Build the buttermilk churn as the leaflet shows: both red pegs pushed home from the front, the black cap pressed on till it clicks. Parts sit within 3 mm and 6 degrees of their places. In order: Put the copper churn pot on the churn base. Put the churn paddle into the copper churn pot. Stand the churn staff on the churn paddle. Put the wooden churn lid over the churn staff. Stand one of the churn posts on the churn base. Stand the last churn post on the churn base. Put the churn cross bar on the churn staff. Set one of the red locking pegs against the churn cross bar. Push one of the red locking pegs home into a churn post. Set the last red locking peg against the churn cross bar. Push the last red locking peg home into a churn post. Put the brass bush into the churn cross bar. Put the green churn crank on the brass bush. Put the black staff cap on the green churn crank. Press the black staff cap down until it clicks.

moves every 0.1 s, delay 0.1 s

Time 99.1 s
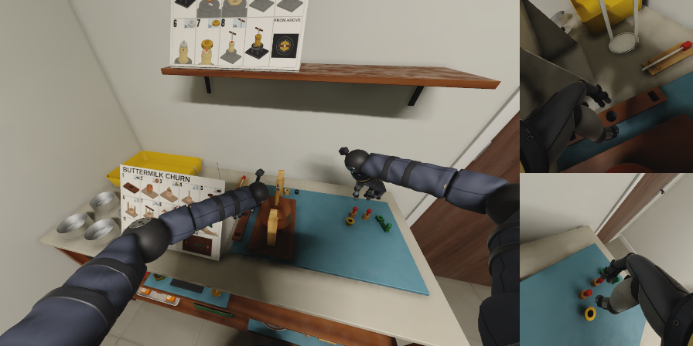C539 R602629372500600500599500516032t515523624i523570626m507570626r490540566l479539560e616560300 L483651369519596522596486477046t515484624i524423625m506423625r490460566l478461560e439590301

hold
L500506500500501500500
L500511500
L500513500500501500500
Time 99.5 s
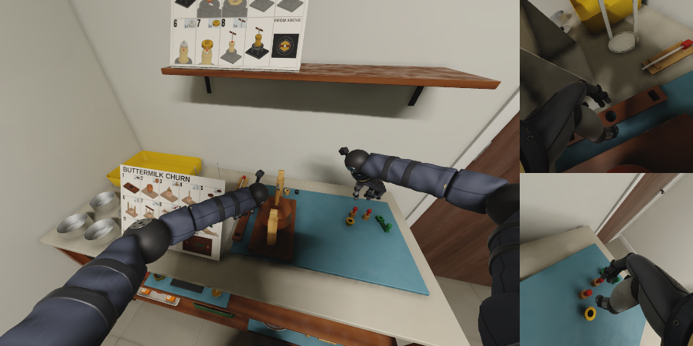C539 R602629372500600500599500516032t515523624i523570626m507570626r490540566l479539560e617560300 L483652369519596522596486476046t515484624i524423625m506423625r490460566l478461560e439590301

L500511500
L500507499500501500500
hold
L500500500
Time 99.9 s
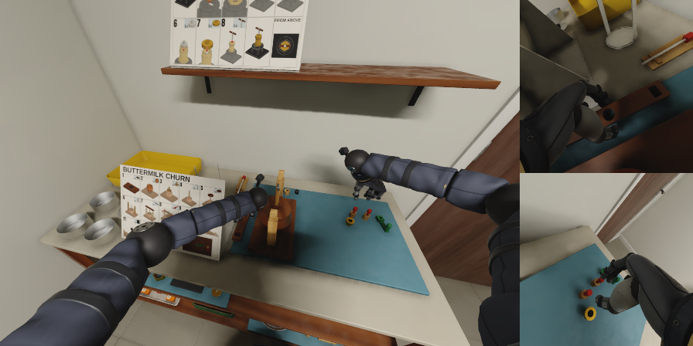C539 R602629372500600500599500516032t515523624i523570626m507570626r490540566l479539560e617560300 L483656369519596522596486475046t515484624i524423625m506423625r490460566l478461560e440592300

hold
Lt500496500i500504500m500504500
Lt500495500i500505500m500505500
Li500505500m500505500
Lt500496500i500505500m500505500
Lt500496500i500505500m500505500
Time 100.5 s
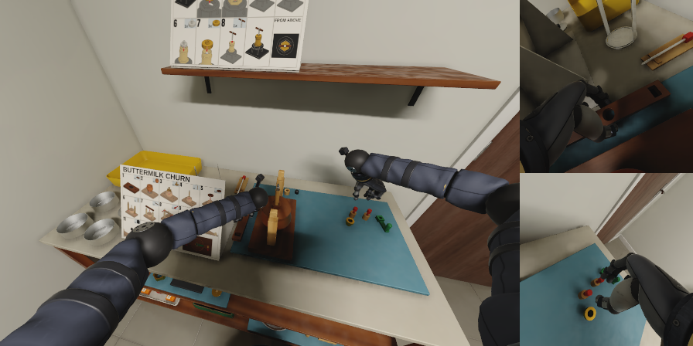C539 R602629372500600500599500516032t515523624i523570626m507570626r490540566l479539560e617560300 L483656369519596522596486475037t515480624i524428625m506427625r490460566l478461560e440592300

Lt500501500i500505500m500505500
Lt500497499i500502499m500501499
Lt501489498i499504499m500503499r500500497l501500498
Lt501481496i499506498m500505498
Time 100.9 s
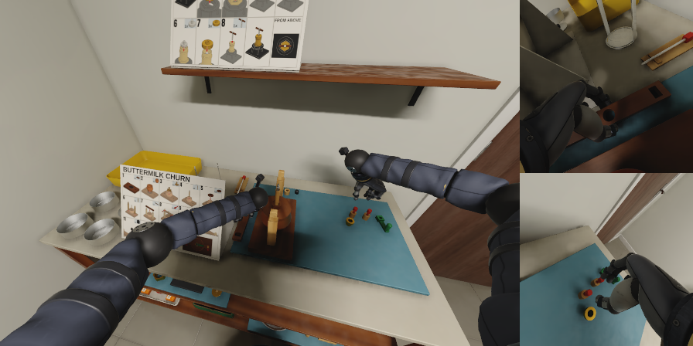C539 R602629372500600500599500516032t515523624i523570626m507570626r490540566l479539560e617560300 L483656369519596522596486475034t515481625i524431626m506431626r490460566l478461560e440592300

Li499507498m500507497r500500497l501500497
Lt501483496i499509498m500509497r500500497
Lr500500497l501500497
L500498500r500500497
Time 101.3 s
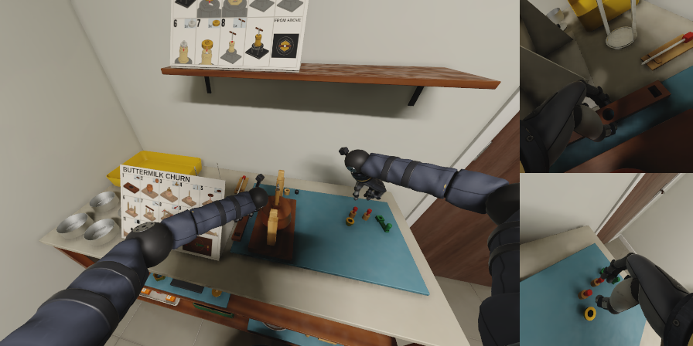C539 R602629372500600500599500516032t515523624i523570626m507570626r490540566l479539560e617560300 L483656369519596522596486475032t515477624i523431625m506430625r490460563l479461557e440592300

L500489501r500500497l500500498
L501479504l500500498
L505470511r500499497l500500498
L509464516e513478510
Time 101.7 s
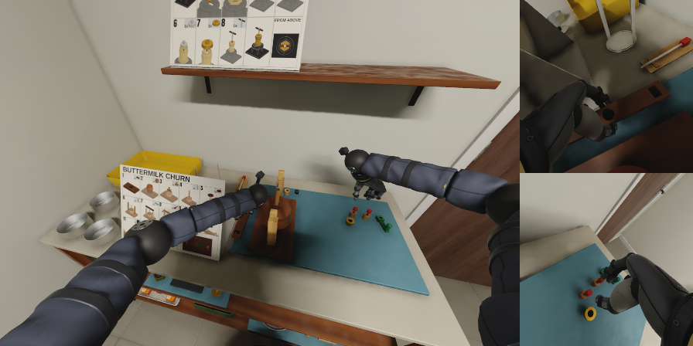C539 R602629372500600500599500516032t515523624i523570626m507570626r490540566l479539560e617560300 L484652370519596522596486475031t515477624i523431625m506431625r490460559l479461554e439590300

L513459512e512474510
L515456503500499500500r499499499l500499499e509470510
L517454495e506469508
L518453491e506466507
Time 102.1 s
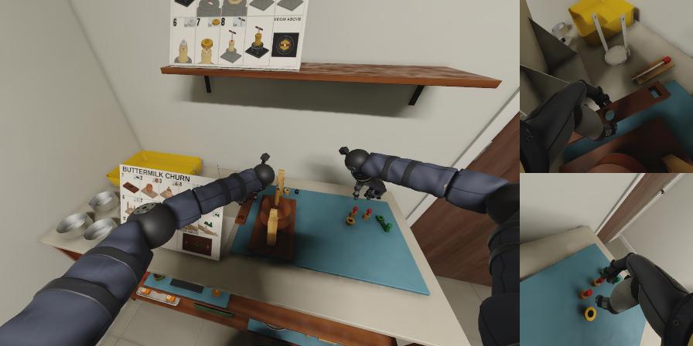C539 R602628372500600500599500516032t515523624i523570626m507570626r490540566l479539560e617560300 L489634375519596522596486475031t515477624i523431625m506431625r490459557l479460552e444579304

L519453489t502483496r500499499l500499499e508467506
L519453490e509464504
L519453490500499500500e511465502
Re500501500 L519453490e514463500
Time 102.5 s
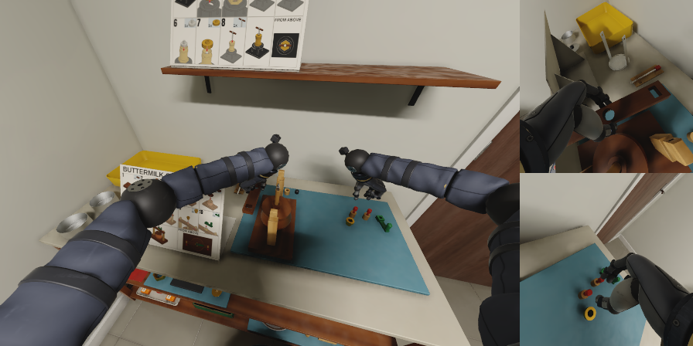C539 R602628372500600500599500516032t515523624i523570626m507570626r490540566l479539560e617560300 L497614371519596522596486475031t515477624i523431625m506431625r490458556l478459551e447564307

L519455489e515462498
L521460487e517464496
L524477483
L526495481
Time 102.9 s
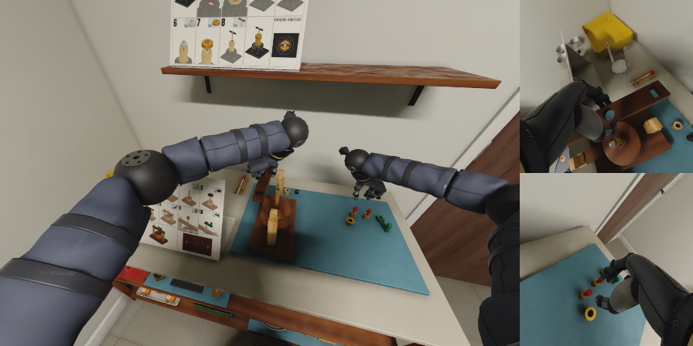C539 R602628372500600500599500516032t515523624i523570626m507570626r490540566l479539560e617561300 L506594366519596522596487476031t515477624i523431625m506431625r490458556l478459551e454548307

L521508485
L512514490
L505516495500499500500
L502516498
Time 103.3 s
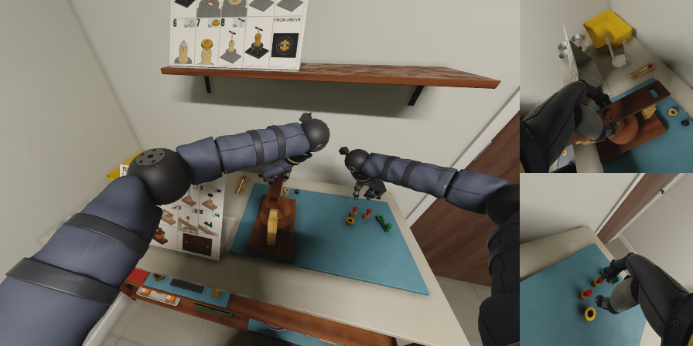C539 R602628372500600500599500516032t515523624i523570626m507570626r490540566l479539560e616561300 L515596359519596522596487476031t515477624i523431625m506431625r490458556l478459551e459549306

L500510499
hold
hold
L500500499501500501500
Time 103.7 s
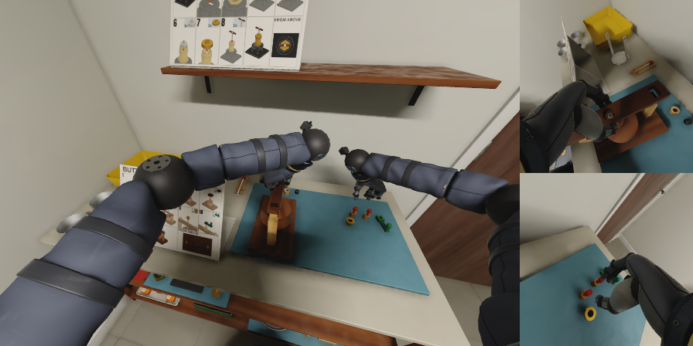C539 R602628372500600500599500516032t515523624i523570626m507570626r490540566l479539560e617561300 L515601359519596523596487477031t515477624i523431625m506431625r490458556l478459551e460552306

L500501499
L500505499501500501500
L499509500
L500510500
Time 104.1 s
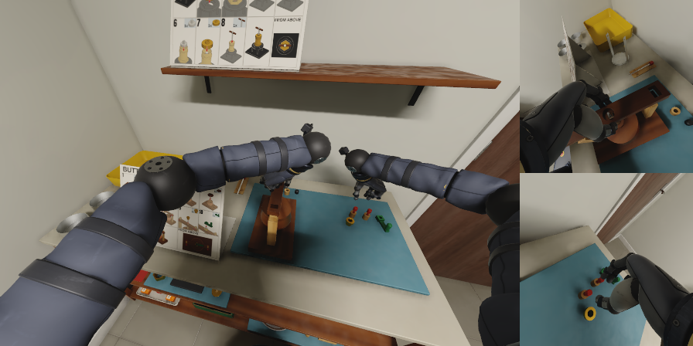C539 R602628372500600500599500516032t515523624i523570626m507570626r490540566l479539560e617561300 L515602359517596524597488477031t515477624i523431625m506431625r490458556l478459551e461552306

L500510500
L500510500
L499510500
L499510499
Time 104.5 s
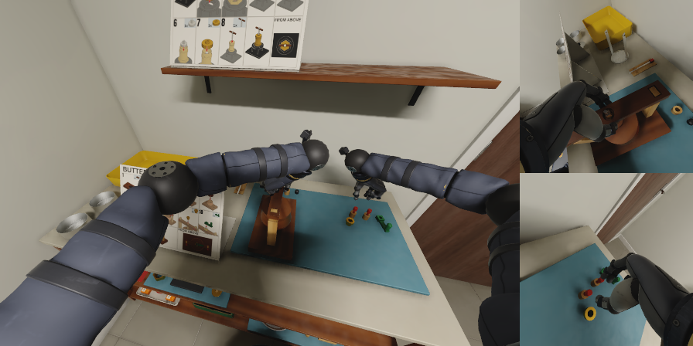C539 R602628372500600500599500516032t515523624i523570626m507570626r490540566l479539560e617561300 L516607359517596524597488477031t515477624i523431625m506431625r490458556l478459551e461555306

L500510499
L500511500
L500510500e501502500
L500506500
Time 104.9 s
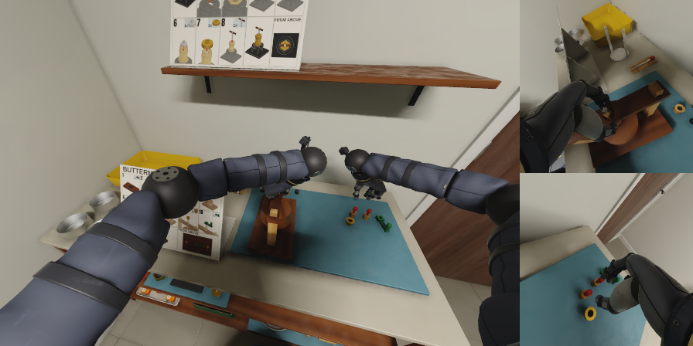C539 R602628372500600500599500516032t515523624i523570626m507570626r490540566l479539560e617561300 L515612359517596524597488477031t515477624i523431625m506431625r490458556l478459551e461558306

hold
hold
Rt500499500i500502500m500499499
Rt500492501i499511501m499491494
Rt500480501i496523501m498478478
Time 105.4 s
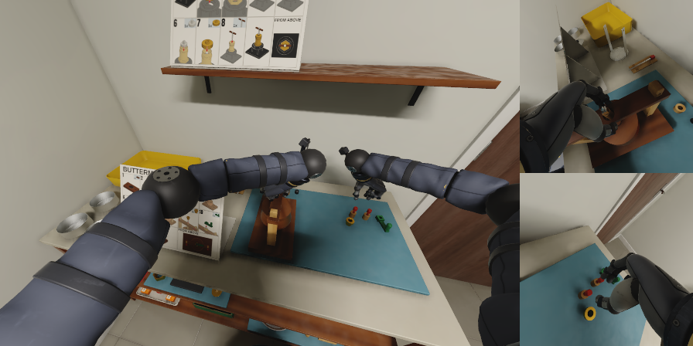C539 R602628372500600500599500516032t515523624i523570626m507570625r490540566l479539560e617561300 L516613359517596524597488477031t515477624i523431625m506431625r490458556l478459551e461558306

Rt500471499i495529499m499475460
Rt500474498i494524497m502484461
Rt500483498i495512497
Ri497504498m500499491
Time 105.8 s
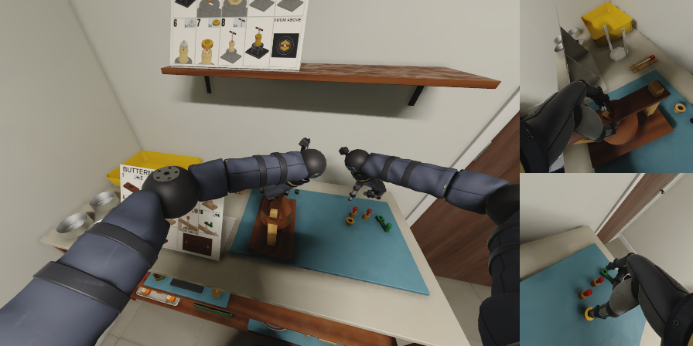C539 R602628372500600500599500516057t515499625i519598626m506544593r490540566l479539560e617561300 L516613359517596524597489477031t515477624i523431625m506431625r490458556l478459551e461558306

Rm500501495
hold
Rt500503501i500491502 Lt501487497i500507498m499506498r500499500
Rt500512502i500482502 Lt500496499i500502499m500502499
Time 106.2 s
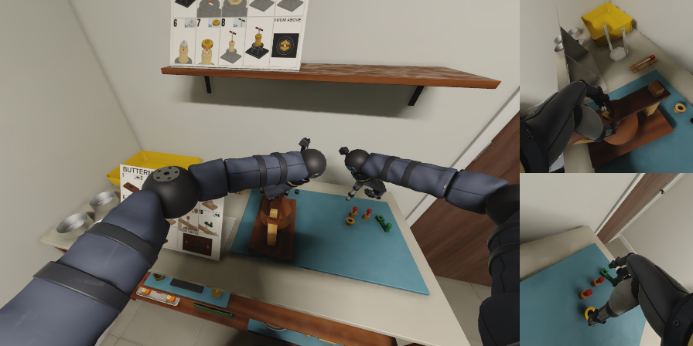C539 R602628372500600500599500516071t515488623i515605624m506543576r490540566l479539560e617561300 L516613359517596524597489477031t515477624i523431625m506431625r490458556l478459551e461558306

Rt501516501i500483501 Lt500501500i500499500m500499500r500501500
Ri500489500 Lt500502500i499498500m500498500r500501500
Rt500509500i500489500 Lt500503500i500497500m500497500
Rt500513500i500488500 Lt500504500i500496500m500496500
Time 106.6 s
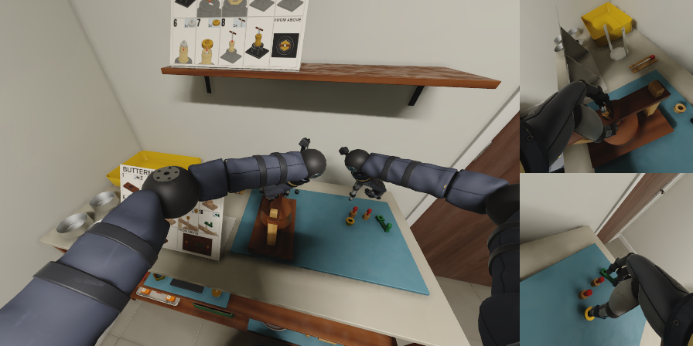C539 R602628372500600500599500516047t516503625i515586625m506544575r490540566l479539560e617561300 L516613359517596524597488477035t515480624i524429625m506429625r490458556l478459551e461558306

Rt500513500i500488500 Lt500504500i500494500m500494500r500500503l500500503
Rt500510500i500489500 Lt500502500r500501504l500501503
Rt500509500i500495500 Lr500501507l501502506
Rt500509500i500496500 Ll500501503
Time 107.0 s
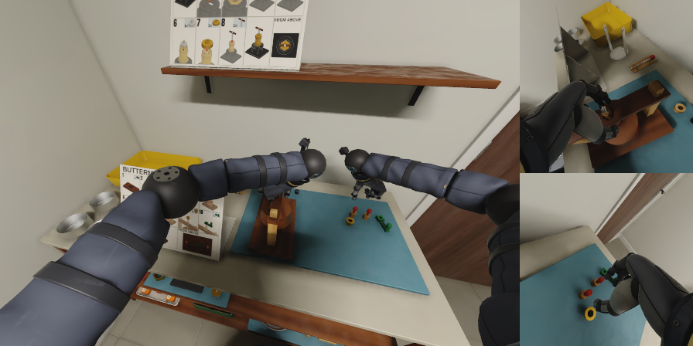C539 R602628372500600500599500516026t515516625i515572626m506544575r490540566l479539560e617561300 L516613359517596524597488477045t515483624i523424625m506423625r490459559l478459553e461558306

Rt500506499i500491498m500500499l500500499 Lr500501504l500500503
Rt500502500i500498500m500500499 Lr500500502l500500502
Rt500506499i500494499 Lr500500502
Rt501516496i502487496m500500497r500500497l500501498 Ll501500502
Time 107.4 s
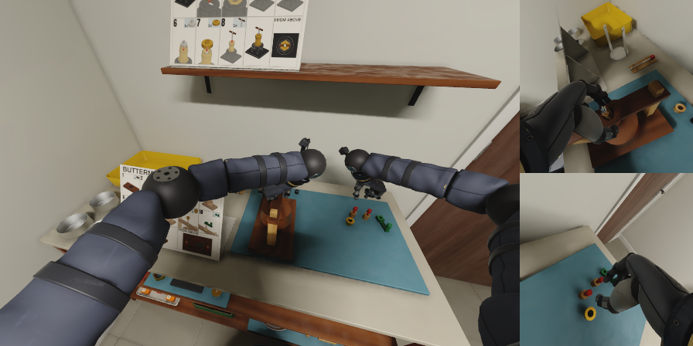C539 R602628372500600500599500516015t515524624i515565625m506544574r490540566l479539559e617561300 L516613359517596524597488477046t515483624i523423625m506423625r490460564l478460557e461558306

Rt499500500i500503500m500500501r500500501l500500501 Lr500500501
Rt499495501r500500501l500500501 L499499500
R500502500m500500502 L499497500
R500511500 L499488499
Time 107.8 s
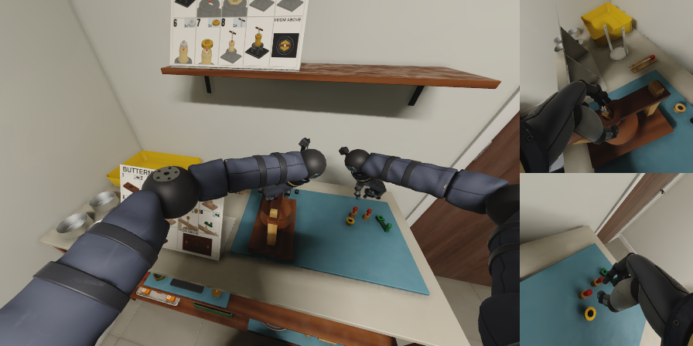C539 R602628372500600500599500516010t515529624i516565624m506544574r490540566l479539559e617561300 L515613359517596524597488477046t515483624i523423625m506423625r490460566l479460559e461558306

R500520500 L499477498
R500522500e496505504 L498467498
R500519500 L497462498500501499500
R500511499 L497466499500501497500
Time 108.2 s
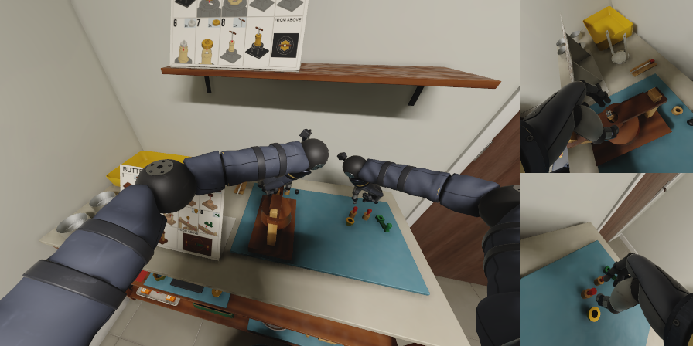C539 R602636372500600500599500516015t514525624i516568625m506544574r490540566l479539560e615563301 L515603358517596524597489477046t515483624i523423625m506423625r490460566l479460559e460553306

L496475502501501495500e486481499
L495486506501503491500e479482500
L494495509501504488500
L493505512502504486500
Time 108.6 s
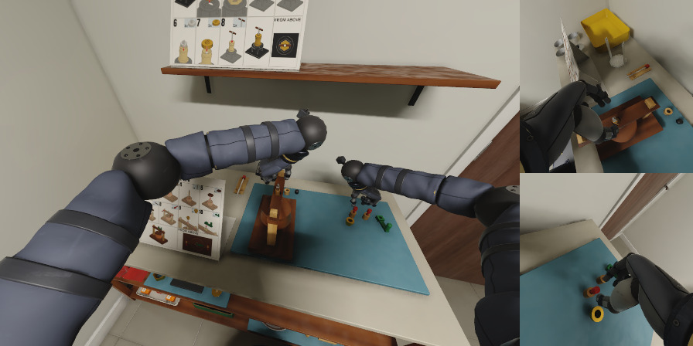C539 R602638372500600500599500516015t514525624i516568625m506544574r490540566l479539560e615564301 L514592360526593525595481474046t515483624i523423625m506423625r490460566l479460559e454545306

L493512514503505484500
L493514515503505483500
L493515515503505483500
L493515514502505483500
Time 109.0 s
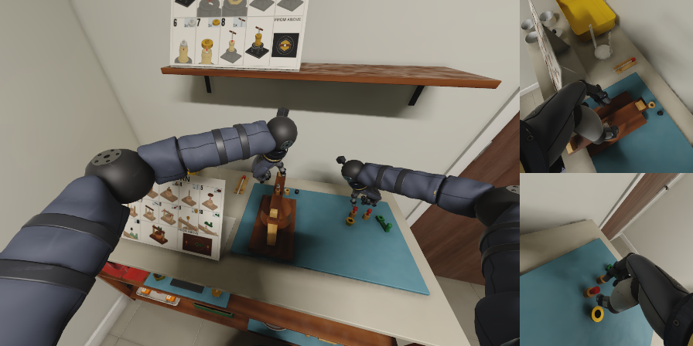C539 R602638372500600500599500516015t514525624i516568625m506544574r490540566l479539560e615564301 L512596365548584526586461467046t515483624i523423625m506423625r490460566l479460559e440551307

L493515515502505483500
L493515515503505483500
L494515515503505483500
L494515515503505483500
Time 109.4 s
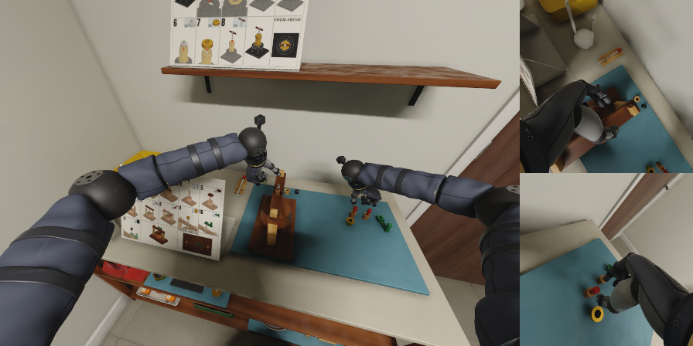C539 R602638372500600500599500516015t514525624i516568625m506544574r490540566l479539560e615564301 L510602372570568524570442459046t515483624i523423625m506423625r490460566l479460559e428562305

L494516515503505483500
L494515514503505483500
L494514513503504485500
L495511511502503488500
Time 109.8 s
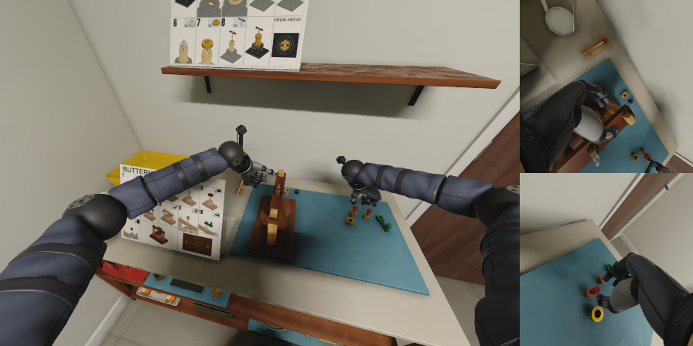C539 R602638372500600500599500516015t514525624i516568625m506544574r490540566l479539560e615564301 L508608378586546520550429451046t515483624i523423625m506423625r490460566l479460559e420574302

R500500500 L497507507501502492500
L499504503501501496500
L500501501
hold
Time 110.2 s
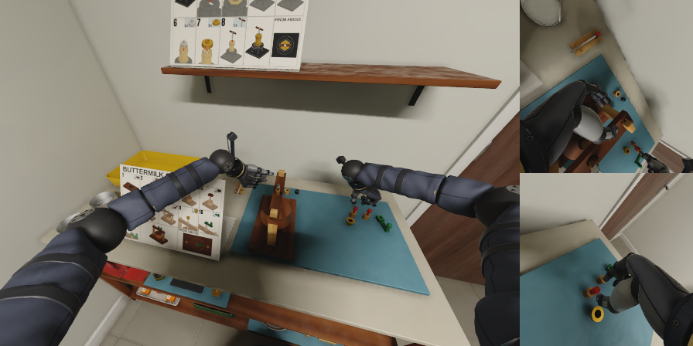C539 R602638372500600500599500516015t514525624i516568625m506544574r490540566l479539560e615564301 L507611382592534518539424448046t515483624i523423625m506423625r490460566l479460559e418580300

hold
R499507500 Lt500495500i500504500m500504500
R499515500
R500517500 Li500504500m500504500
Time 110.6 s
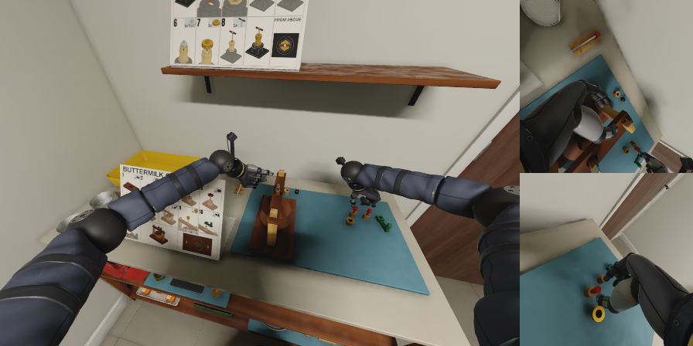C539 R602640372500600500599500516015t514525624i516568625m506544574r490540566l479539560e615564301 L506611382592534518539424447041t515481624i523425625m506425625r490460566l479460559e418580300

R500515500 Lt500497500i500504500m500504500
R500509500 Lt500497500i500504500m500504500
Lt500498500i500501500m500501500
Lt501487497i500506499m500506498r500500498l500500499
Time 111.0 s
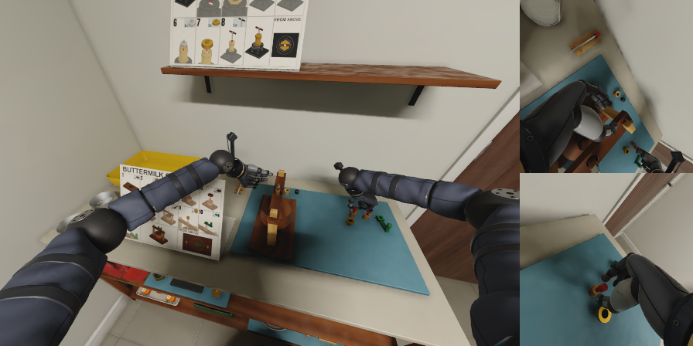C539 R602646372500600500599500516015t514525624i516568625m506544574r490540566l479539560e613567302 L507611382592534518539424448032t515477624i523430625m506430625r490460566l479460559e418580300

Lt500497500i500501500m500502500r499500500l500501500
Rt500505500i499498500 Lt499502501m500500501r500500501
Ri499497500 Lr500500501
Rt501505500i500497500
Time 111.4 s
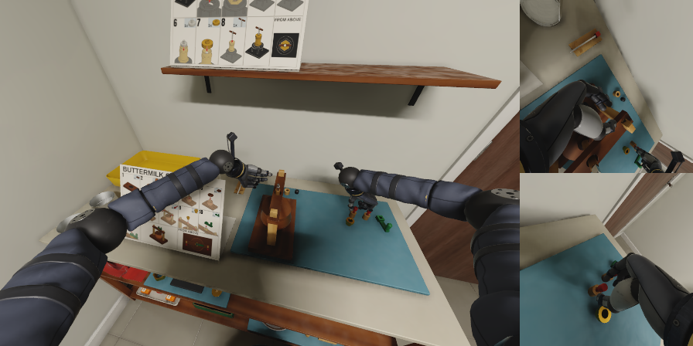C539 R602646372500600500599500516013t515528624i515567625m506544574r490540566l479539560e614567302 L507611382592534518539424448028t515474624i523431625m506431625r490460566l479461559e418580300

Rt500504500i500496500 Lt500501500
Rt500504500i500496500
Rt500504500i500496500
Rt500504500i500496500
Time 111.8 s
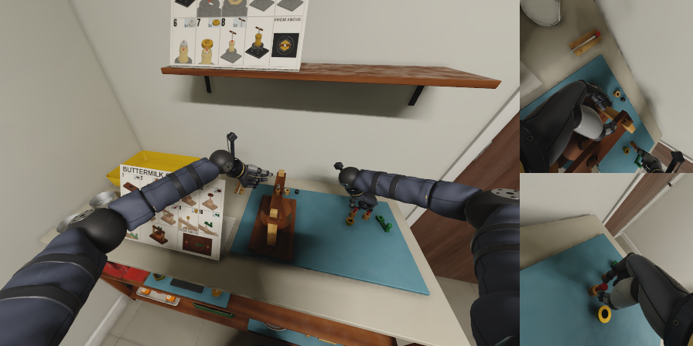C539 R602646372500600500599500516005t515533624i515563625m506543574r490540566l479539560e614567302 L507611382592534518539424448030t515476624i523431625m506431625r490460566l479461559e418580300

Rt500502500i500496500
Rt501504499i501496499
Rt501509497i501491497m500500497r500500497l500500498
Rt501514495i502487495l501500497
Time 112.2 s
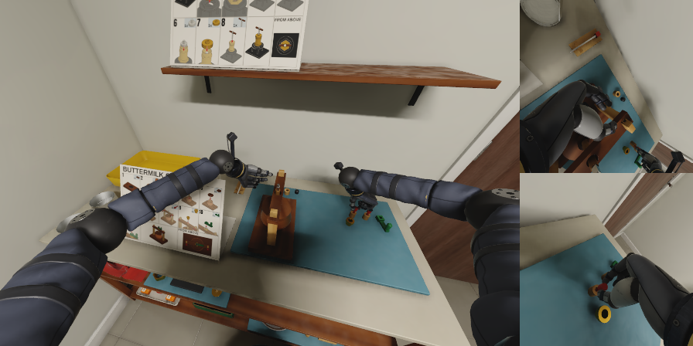C539 R602646372500600500599500516003t515534625i515561626m506543574r490540566l479539560e614567302 L507611382592534518539424448030t515476624i523431625m506431625r490460566l479461559e418580300

Rm500500497r500500497
R500498499t501514495i502487495m500500497r500500497l501501497
R499488499i502487496m500500497
R498477500500500502500m500500497r500500497l500500498
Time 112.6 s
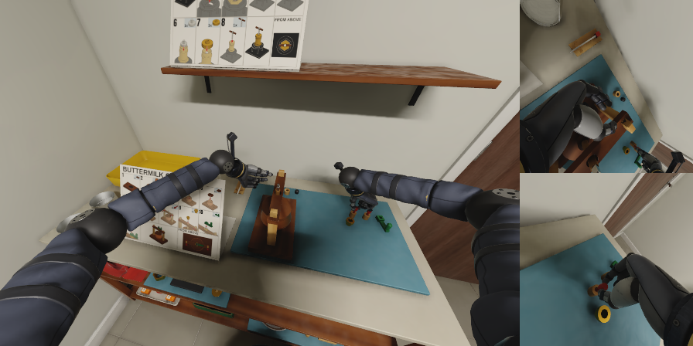C539 R602645372500600500599500516002t515535624i516560625m506544571r490540562l479539556e614567302 L507611382592534518539424448030t515476624i523431625m506431625r490460566l479461559e418580300

R492477501501500507500m500500497r500500497l500500498
R484482502502500513500
R480486503503500517500t502513496m500500497r499501497l500501498e508492492
R479488503504500518500
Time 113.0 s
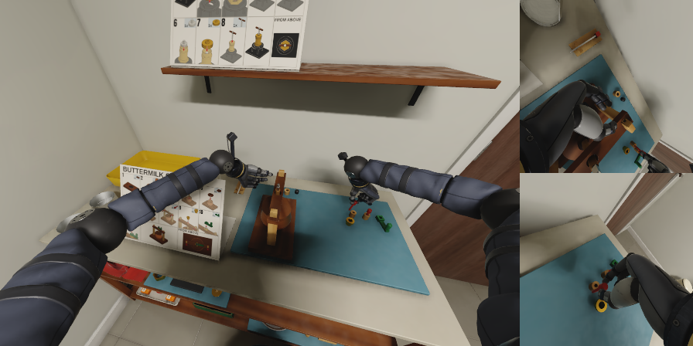C539 R596636373486599503598513516002t515536624i515561625m507544567r491540559l479540553e617564300 L507611382592534518539424448030t515476624i523431625m506431625r490460566l479461559e418580300

R479489502504500518500m500500497l500501498
R478489502504500519500
R478489502504500519500m500501498r500501499l500501499
R479490503504500518500
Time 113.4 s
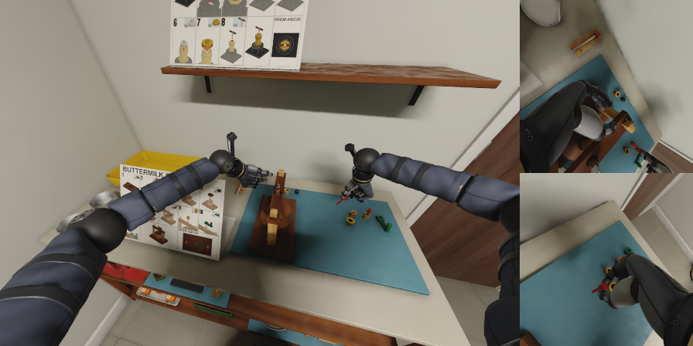C539 R587631374463592508592536517002t515535624i516561625m507544564r490541557l478541551e620562296 L507611382592534518539424448030t515476624i523431625m506431625r490460566l479461559e418580300

R479490503504500518500
R478490503503500519500r500502499
R478490502503500519500
R478490503504500518500
